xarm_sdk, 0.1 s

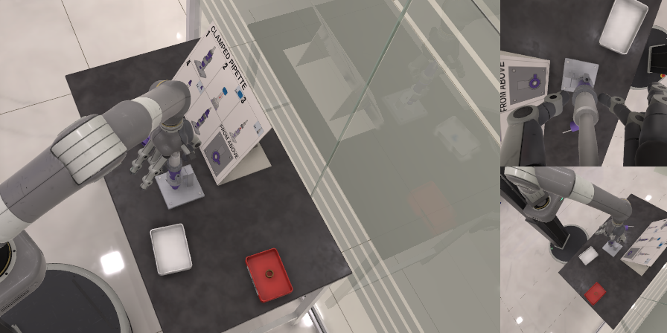R 594 -22 176, -3 -9 -100, -98 19 1, 52, tips 0 -38 175, 30 114 165, 0 37 178, -30 114 165. Camera 128 -600 1555, 39 27 -88, 72 -69 11
arm.set_servo_cartesian([593.7, -22.3, 176.2, 179.3, -5.4, -100.6])
arm.set_gripper_position(288)
arm.move_thumb(0.0, -37.9, 175.2)
arm.move_index(30.3, 114.3, 165.5)
arm.move_middle(0.0, 37.1, 177.6)
arm.move_ring(-30.3, 114.4, 165.4)

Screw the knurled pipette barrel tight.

arm.set_servo_cartesian([592.9, -23.3, 177.1, 179.3, -4.0, -100.6])
arm.set_gripper_position(290)
arm.move_thumb(0.0, -38.8, 176.2)
arm.move_index(30.3, 123.1, 157.9)
arm.move_middle(0.0, 37.5, 177.6)
arm.move_ring(-30.3, 123.2, 157.9)
